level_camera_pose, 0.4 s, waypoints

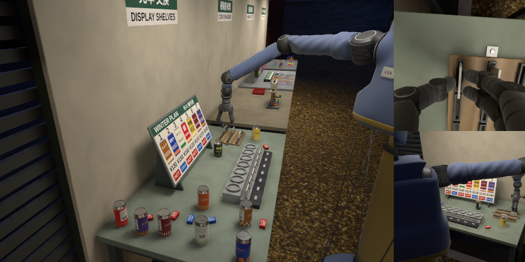R 200 737 1893, -1 100 1, 94 1 -34, 11, tips 0 -17 176, 15 16 178, -15 17 177. Base. Camera 797, -1 38 92, 100 1 0
R550684723499600501594501466011t500500500i500500500m500500500 B500500500

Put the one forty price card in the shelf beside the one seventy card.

R550685723499600501594501466000t500517493i500486495m500487495
